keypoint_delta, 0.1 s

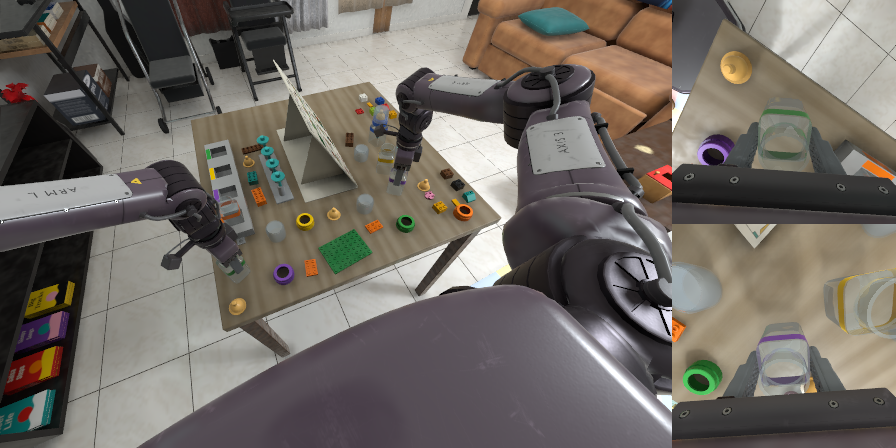R 203 583 589, 0 100 0, 28 0 96, 53. L -269 582 282, 0 100 0, -78 0 62, 53. Base. Head -28 55. Camera 652, 0 83 56, 100 0 0

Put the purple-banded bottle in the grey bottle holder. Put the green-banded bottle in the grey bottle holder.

R500476501496501506503501493 L499475496505499500496499503
